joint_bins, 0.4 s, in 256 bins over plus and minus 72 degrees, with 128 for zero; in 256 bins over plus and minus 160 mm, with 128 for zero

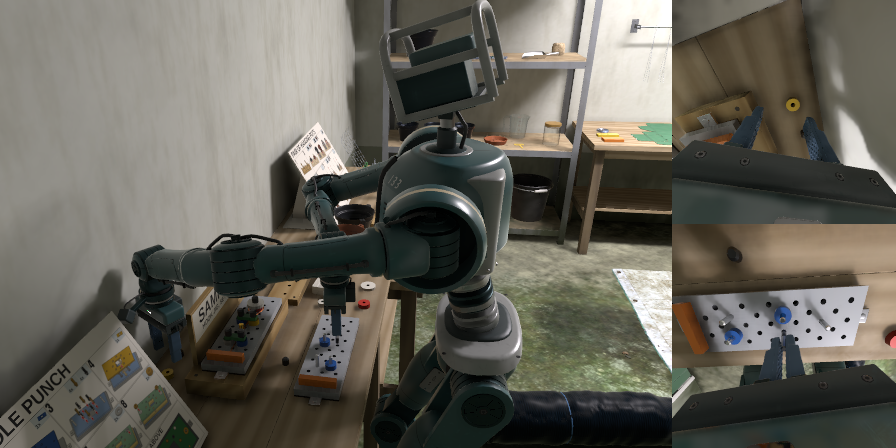R joints 70 11 -98 119 68 -90 100, 251 22 68, -1 0 -100, 17 -99 0, 7. L joints 88 21 -110 57 -80 72 -85, 592 172 81, 0 1 -100, 86 -51 0, 57. Torso joints 417. Base. Camera 50 1035 781, 17 -90 -40, -98 -18 -2

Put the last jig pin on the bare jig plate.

126 127 126 126 125 129 128 0 128 128 128 128 128 128 128 132 128 128 128 128
